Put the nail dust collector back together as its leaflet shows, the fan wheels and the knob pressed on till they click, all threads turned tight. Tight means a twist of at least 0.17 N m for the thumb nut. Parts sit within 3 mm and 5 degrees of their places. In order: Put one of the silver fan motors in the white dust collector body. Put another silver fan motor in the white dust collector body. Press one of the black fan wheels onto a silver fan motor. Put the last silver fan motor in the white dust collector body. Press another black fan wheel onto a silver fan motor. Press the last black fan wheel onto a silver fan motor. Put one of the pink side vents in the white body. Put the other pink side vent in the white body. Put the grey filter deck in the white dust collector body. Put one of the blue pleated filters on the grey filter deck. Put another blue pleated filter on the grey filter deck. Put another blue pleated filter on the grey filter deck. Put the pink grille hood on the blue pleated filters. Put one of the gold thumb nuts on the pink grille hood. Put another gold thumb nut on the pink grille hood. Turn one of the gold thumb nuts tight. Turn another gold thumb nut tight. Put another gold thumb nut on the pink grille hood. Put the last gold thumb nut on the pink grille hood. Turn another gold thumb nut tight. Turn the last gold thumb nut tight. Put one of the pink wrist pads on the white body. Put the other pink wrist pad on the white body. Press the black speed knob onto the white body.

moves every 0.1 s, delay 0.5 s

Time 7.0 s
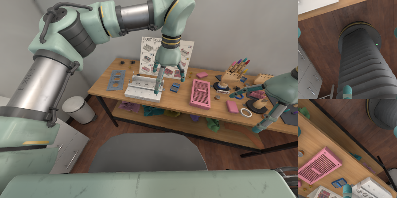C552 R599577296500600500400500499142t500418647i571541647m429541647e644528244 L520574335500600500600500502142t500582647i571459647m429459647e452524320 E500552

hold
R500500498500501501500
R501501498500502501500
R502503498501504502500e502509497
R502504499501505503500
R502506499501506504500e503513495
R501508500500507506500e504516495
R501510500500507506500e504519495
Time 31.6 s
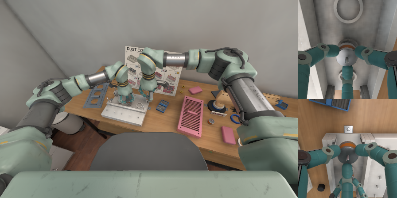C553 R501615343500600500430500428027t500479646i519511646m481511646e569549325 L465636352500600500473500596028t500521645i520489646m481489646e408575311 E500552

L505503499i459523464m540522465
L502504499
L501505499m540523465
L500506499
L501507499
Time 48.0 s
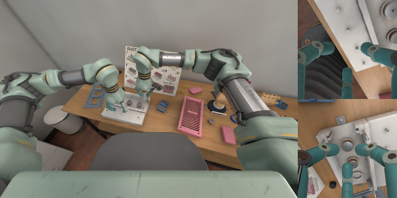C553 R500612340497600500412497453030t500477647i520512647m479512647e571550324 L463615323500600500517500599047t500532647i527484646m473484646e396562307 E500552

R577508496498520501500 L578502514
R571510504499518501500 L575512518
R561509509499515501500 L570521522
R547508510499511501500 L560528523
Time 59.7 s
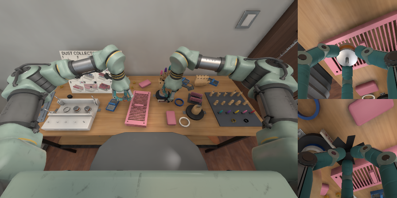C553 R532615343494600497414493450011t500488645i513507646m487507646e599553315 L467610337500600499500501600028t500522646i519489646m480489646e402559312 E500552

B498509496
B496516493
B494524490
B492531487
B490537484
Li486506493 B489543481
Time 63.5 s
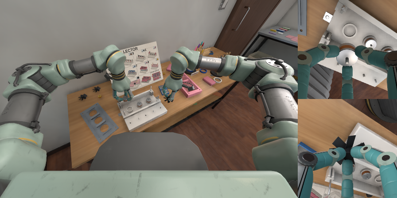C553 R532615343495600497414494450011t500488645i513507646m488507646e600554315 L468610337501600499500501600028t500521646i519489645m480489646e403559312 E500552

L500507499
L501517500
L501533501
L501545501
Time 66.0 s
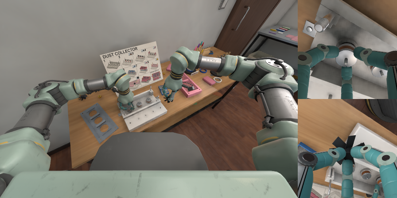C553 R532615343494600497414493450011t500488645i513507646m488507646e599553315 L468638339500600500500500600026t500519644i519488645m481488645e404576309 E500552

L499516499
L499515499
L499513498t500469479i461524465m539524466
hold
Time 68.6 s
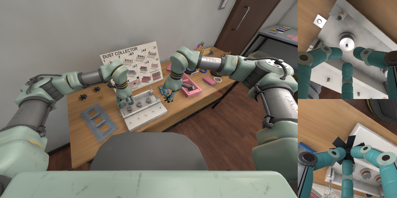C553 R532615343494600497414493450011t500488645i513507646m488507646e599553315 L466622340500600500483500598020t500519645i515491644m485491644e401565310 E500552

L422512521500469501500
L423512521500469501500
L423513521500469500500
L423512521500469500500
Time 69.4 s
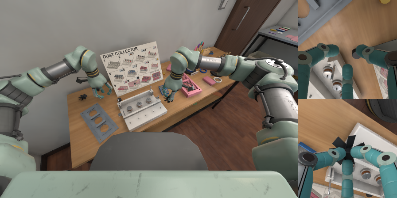C553 R532615343494600497414493450011t500488645i513507646m488507646e599553315 L426618351500600499431500573031t500524647i520488647m479488647e382564295 E500552

L430511518500476501500
L439510516500480501500
L453507512501485501500
L466504509501490501500
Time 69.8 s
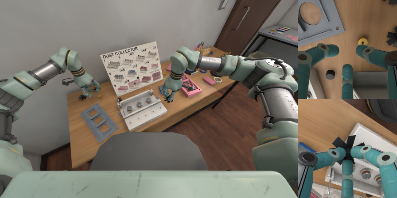C553 R532615343494600497414493450011t500488645i513507646m488507646e599553315 L403622358501600500412501548031t500524647i520488647m479488647e379565291 E500552

L480502504501494501500
hold
L497499500
hold
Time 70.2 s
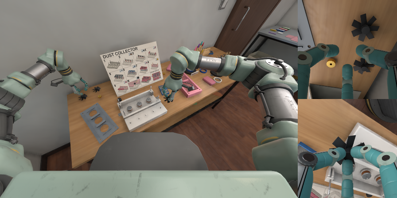C553 R532615343494600497414494450011t500488645i513507646m488507646e599553315 L382626364501600499403501525031t500524647i520488647m479488647e381565293 E500552

hold
hold
hold
hold
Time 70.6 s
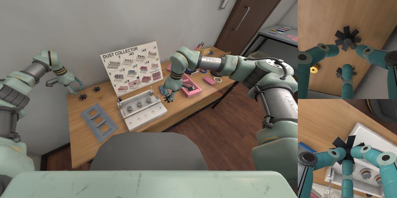C553 R532615343494600497414493450011t500488645i513507646m488507646e599553315 L375627365500600500402500518031t500524647i520488647m479488647e383565295 E500552

L502497498
hold
L502497498
hold
Rt501507496m517493490
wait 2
L502504499
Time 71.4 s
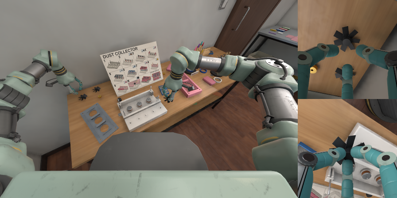C553 R532615343494600497414493450011t500488645i513507646m488507646e599553315 L375627365500600500402500518031t500524647i520488647m479488647e383565295 E500552

L502511499
L502521499
L502528498
L501532498
L501530498
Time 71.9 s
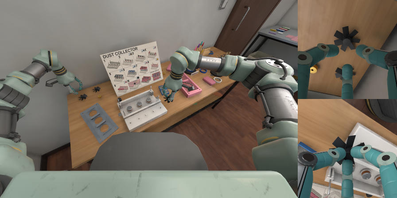C553 R532615343494600497414493450011t500488645i513507646m488507646e599553315 L375627365500600500402500518031t500524647i520488647m479488647e383565295 E500552

L502525498
L502518499t500495500i496502500m504502500
L502511499t500494500i491505500m509505500
L501505499t500494500i495503500m509505500
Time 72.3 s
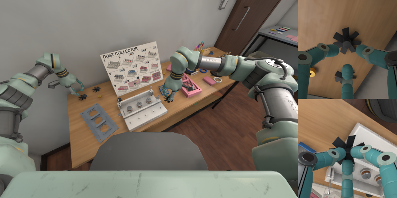C553 R532615343494600497414493450011t500488645i513507646m488507646e599553315 L375633365500600500402500518031t500524647i520488647m479488647e384569295 E500552

L501502498t500494500i495503500m505503500
Lt500498499i498501499m501501499
Lt500496498i493504497m505503497
Lt500492495i487507493m512507493
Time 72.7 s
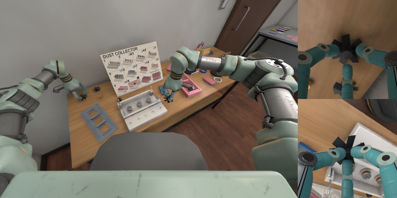C553 R532615343494600497414493450011t500488645i513507646m488507646e599553315 L376641366500600500402500518027t500521647i519489647m481489647e386572296 E500552

Lt500488494i484509491m516509491
Li485507491
L501498499
L502491498500501500500
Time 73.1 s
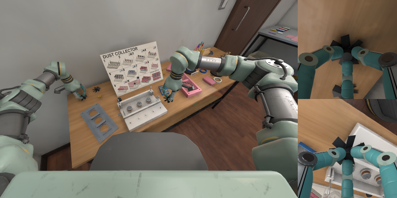C553 R532615343494600497414493450011t500488645i513507646m488507646e599554315 L375642366500600500402500518015t500516647i514493647m487493646e386573296 E500552

L504482498500502500500
L512473498500506500500
L522468498500509500500
L539469497500514500500
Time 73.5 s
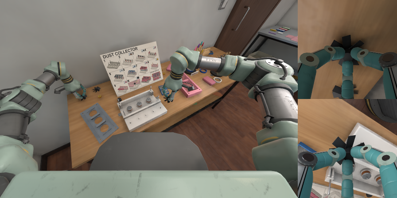C553 R532615343494600497414493450011t500488645i513507646m488507646e599554315 L375642366500600500402500518012t500515646i512494646m488494645e386573296 E500552

L554472496500517500500
L566475496500521500500
L572477496500523500500
L575477496499525500500
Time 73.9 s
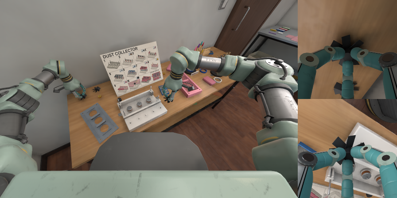C553 R532615343494600497414493450011t500488645i513507646m488507646e599553315 L377638365500600500402500521012t500515646i512494646m488494645e384570295 E500552

L576477495499526500500e518496518
L577478495499527499500
L577478495500528499500
L577478496500528499500
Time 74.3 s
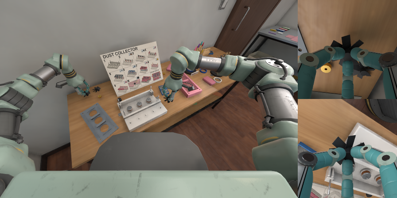C553 R532615343494600497414493450011t500488645i513507646m488507646e599553315 L392630365500600500407500538012t500515646i512494646m488494645e383567295 E500552

L576478495500528500500
L576477496500528500500i485506491m515507491
Rt501506497i484494491 L577478495500528500500
L577481493500528499500
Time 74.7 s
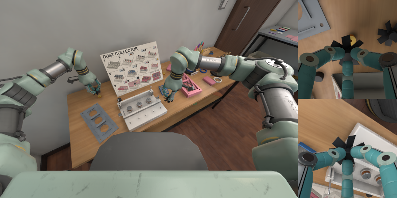C553 R532615343494600497414493450011t500488645i513507646m488507646e599553315 L414624364500600500421500561012t500515646i512494646m488494645e388565300 E500552

L577488490500528499500
L575497484500527499500
L573508479500526500500
L568519473500525500500
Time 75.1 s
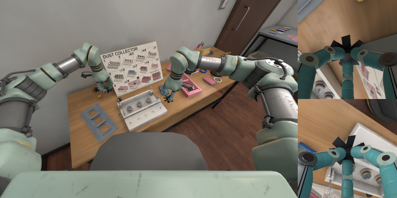C553 R532615343494600497414493450011t500488645i513507646m488507646e599554315 L436618364500600500441500581012t500515645i512494646m488494645e397562307 E500552

L562528470500524500500
L552533469500521499500
L543532471500517499500
L531526476501513499500
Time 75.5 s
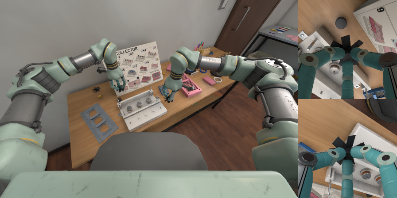C553 R532615343494600497414493450011t500488645i513507646m488507646e599554315 L459615361500600500466500594012t500514645i512493646m488494645e408561314 E500552

L522520482500509500500
L513511489
L507506493500503500500
hold
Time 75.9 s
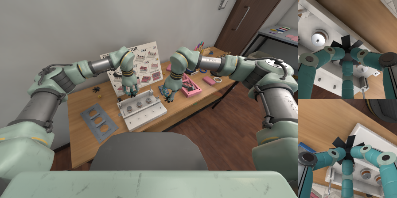C553 R532615343494600497414493450011t500488645i513507646m488507646e599553315 L477623353500600500490500599012t500514645i512493646m488494645e417566317 E500552

hold
Lt499490495i484506492m516507491
L499498499
hold
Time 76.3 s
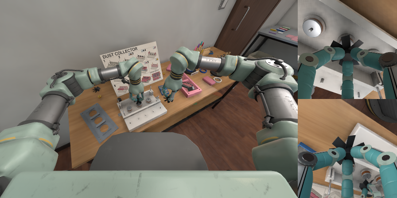C553 R532615343494600497414493450011t500488645i513507646m488507646e599554315 L484629348500600500500500600012t500514645i512493646m488494645e421570318 E500552

hold
L498498500
L498499500
Le501505499
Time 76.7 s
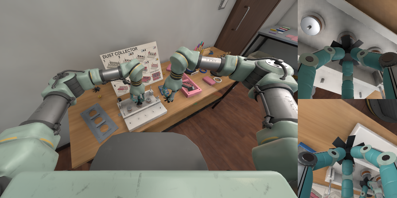C553 R532615343494600497414493450011t500488645i513507646m488507646e599554315 L485630348500600500501500600012t500514645i512493646m488494645e421570318 E500552

hold
L499499499
hold
hold
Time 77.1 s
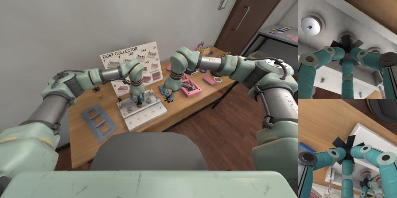C553 R532615343494600497414493450011t500488645i513507646m488507646e599554315 L484629348500600500500500600012t500514645i512493646m488494645e421570318 E500552

L500502497
L501505496t499489495i482507490m518508490
L501507496t499488494i481507489m518508489
L500508497t499489494
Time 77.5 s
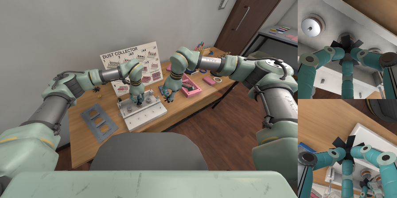C553 R532615343494600497414493450011t500488645i513507646m488507646e599554315 L484630348500600500500500600012t500514645i512493646m488494645e421571318 E500552

L500507498t499489494m518509489
L500506499
L500505499
L500505499
hold
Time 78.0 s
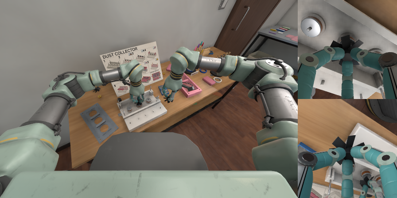C553 R532615343494600497414493450011t500488645i513507646m488507646e599554315 L484631348500600500500500600011t500514645i512493646m488493645e421572317 E500552

hold
hold
hold
hold
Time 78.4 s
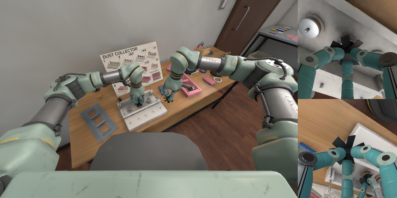C553 R532615343494600497414493450011t500488645i513507646m488507646e599554315 L484633348500600500500500600011t500514645i512493646m488493645e421574317 E500552

Lt499489495m519509489
hold
L500499498
hold
Lt499489494m519509488
Lt499489494
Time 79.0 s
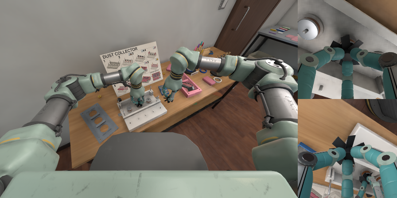C553 R532615343494600497414493450011t500488645i513507646m488507646e599554315 L484634348500600500500500600011t500514645i512493646m488493645e421574317 E500552

Lt499489494
Lt499489495
Lt499489495
L500501498t499489495
L500503499t499489494i482508489
L500507499t499489494
L500509499t499489494
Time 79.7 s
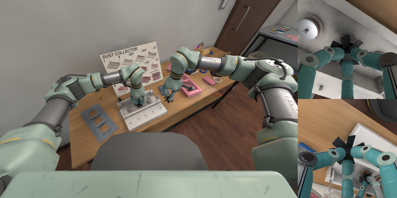C553 R532615343494600497414493450011t500488645i513507646m488507646e599554315 L485634347500600500500500600011t500514645i512493646m488493646e421574317 E500552

L500513498t499490495m518508489
L500517498t499490495
L500519498t500488494i483510490m516510490
hold
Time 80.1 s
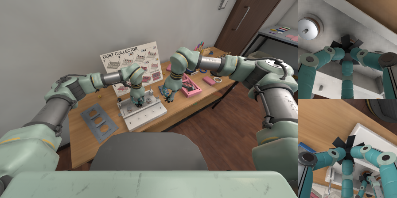C553 R532615343494600497414493450011t500488645i513507646m488507646e599554315 L485635347500600500500500600011t500514645i511493646m488493645e421575317 E500552

L500518498
hold
hold
L500509498t500491496i487508493m513507493
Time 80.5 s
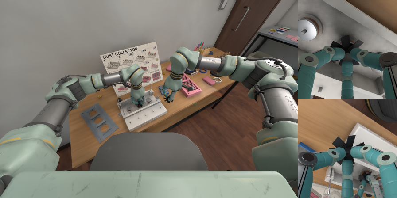C552 R532615344494600497414494450011t500488645i513507646m488507646e599554316 L485636349501600501500499600011t500514645i512493645m488493645e421575318 E500552

L500501498t500497499i495503498m504503498
L500499498t500501500i501500500m499500500
Lt500502500i502499500m498499500
Rt501506497i483493491 Lt500504500i502498500m497498500
Lt500504500i502498500
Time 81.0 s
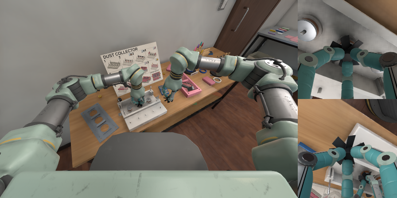C552 R532615344494600497414493450011t500488645i513507646m488507646e599554317 L485636349501600501500499600011t500514645i512493645m488493645e421575318 E500552

hold
Lt500503501m498499501
R499499500 L499498499i502498501
R492498502 L499491499500499500500i502497501m498499501
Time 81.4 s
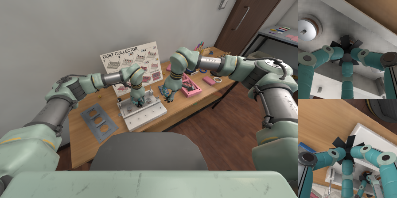C553 R532616343494600496414493450011t500488645i513507646m488507646e599554315 L485636348500600500500500600015t500515644i514492645m487492644e421575317 E500552

R483496506 L498482499500498500500t500504501i505496501m495497501
R469494512 L494468498501495500500t500504501
R456492518 L486457496501492500500t500503501i503498501
R444493523 L474450493502487501500t500502501i502499501m498499501
R437497526 L462449492502484501500m499499501
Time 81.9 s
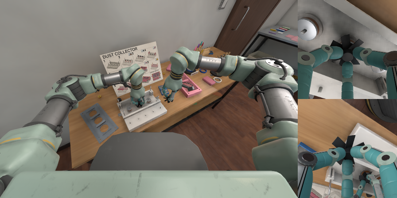C553 R532615343494600497414493450011t500488645i513507646m488507646e598554315 L485636347500600500501500600020t500519645i515492645m485491645e421575317 E500552

R439507525 L449454497502481501500
R446520522 L440462505502480501500
R460533516t501506497 L435472515502479501500
R473541511 L433481523502478501500
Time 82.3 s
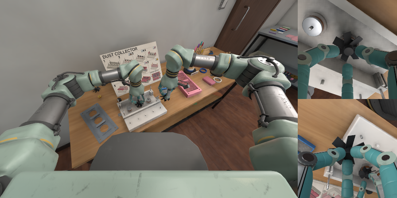C553 R523614347494600496414493450011t500488645i513507646m488507646e587553320 L483627347500600501496499600030t500523646i520488646m480489646e417568317 E500552

R486538506 L433489530502477501500e467494481
R494531502 L434493534503476501500e473498483
R499519500t501506497i482494490 L434497535503476500500
R500510499t501506497 L434498536503476500500
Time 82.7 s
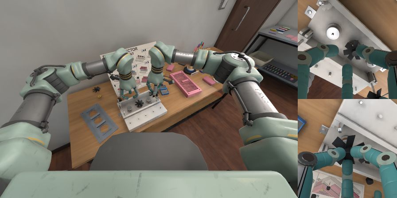C553 R506617355495600496414493450011t500488645i513507646m488507646e570555324 L468614347499600503477497597031t500524646i520488646m479488647e405561313 E500552

Rt501506497 L433498536504476500500
Rt501506497 L433498537504476501500
Rt501506497 L434498537504476501500
Rt501506497 L434499537504476500500
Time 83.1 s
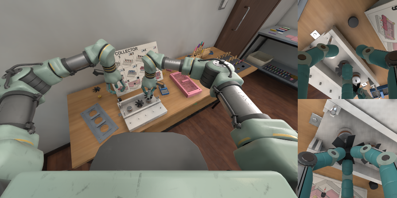C553 R501628357495600496414493450011t500488645i513507646m488507646e565562324 L448610356498600505455495589031t500524646i520488646m479488647e396558307 E500552

Rt501506497 L434501536504477500500
Rt501506497 L435504535504478500500
Rt501506497 L439513533504480500500
Rt501506497 L447522529504481500500
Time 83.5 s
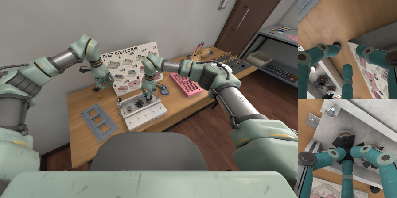C553 R500629357494600497414494450011t500488645i513507646m488507646e565562324 L429610367496600507434492575031t500524646i520488646m479488647e391558304 E500552

Rt501506497m516493490 L460533521503483500500
Rt501506497 L473539514503486500500
Rt501506497 L485536507502489500500
Rt501506497 L494529502502493500500
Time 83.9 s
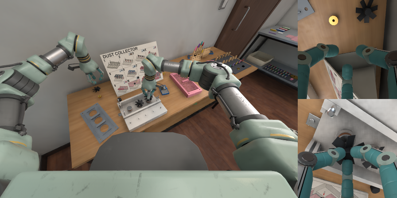C553 R500629357494600497414494450011t500488645i513507646m488507646e565562324 L409611378495599509418491557031t500524646i520488646m479488647e393558305 E500552

Rt501506497 L498518499
Rt501506497
Rt501506497
Rt501506497
